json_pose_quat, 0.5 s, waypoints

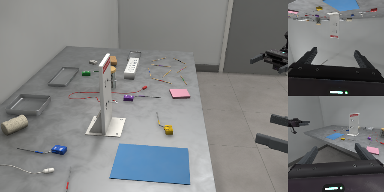R 301 -170 170, 56 83 -7, 83 -56 1, 110. L 325 368 206, 95 -30 -7, 31 95 7, 110. Base. Camera 426 987 563, 27 -85 -45, -95 -31 2
{"right": {"position": [0.301, -0.170, 0.170], "rotation": [0.319, -0.644, -0.347, -0.602], "gripper": 0.110}, "left": {"position": [0.325, 0.368, 0.206], "rotation": [0.677, 0.140, 0.718, -0.080], "gripper": 0.110}, "base": [0.000, 0.000, 0.000]}

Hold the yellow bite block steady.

{"right": {"position": [0.303, -0.170, 0.170]}, "left": {"position": [0.327, 0.368, 0.206]}, "base": [0.120, -0.005, 0.130]}
